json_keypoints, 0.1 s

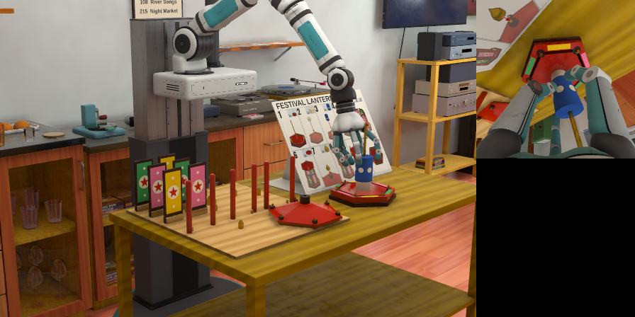R 684 136 113, 27 -2 -96, 96 -7 27, 83, tips 0 -10 146, 35 -11 147, 41 56 147, -41 56 147, -27 -9 147. Base. Camera 1925 -1450 605, -73 65 -24, 67 75 0
{"arm": {"points": [651.5, 138.0, 228.7, 634.1, 139.6, 99.2, 733.4, 132.6, 127.0], "thumb": [0.0, -9.8, 146.5], "index": [35.1, -11.4, 146.9], "middle": [40.8, 56.2, 146.5], "ring": [-40.9, 56.3, 146.5], "little": [-27.1, -9.1, 146.7]}, "base": [0.0, 0.0, 0.000]}

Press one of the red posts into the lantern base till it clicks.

{"arm": {"points": [651.3, 137.5, 235.4, 631.4, 139.3, 105.2, 735.8, 131.9, 134.5], "thumb": [0.0, -29.8, 146.5], "index": [31.1, -10.4, 146.9], "middle": [38.8, 53.2, 146.5], "ring": [-38.9, 53.4, 146.5], "little": [-28.1, -9.1, 146.7]}, "base": [-0.1, -0.2, 0.000]}
